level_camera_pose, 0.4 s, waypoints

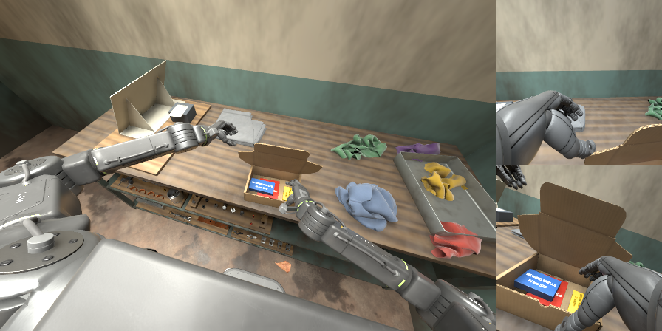R 141 562 289, -33 89 31, 35 -20 92, 81, tips 13 -11 103, 18 86 105, 4 89 105, -10 90 103, -24 88 85. L -51 422 450, 68 72 11, 0 16 -99, 44, tips 13 -11 104, 18 -68 105, 3 -68 105, -11 -68 102, -23 -70 92. Base. Head 15 53. Camera 1488, 0 80 60, 100 0 0
R535640322467589531535480592081t500500500i500500500m500500500r500500500l500500500 L487606362568572511500516401044t500500500i500500500m500500500r500500500l500500500 B500500500 E500500

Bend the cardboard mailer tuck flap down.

R538636323473584547514455588081i500503499l500501500 L491605359569572510496517401044l500501500
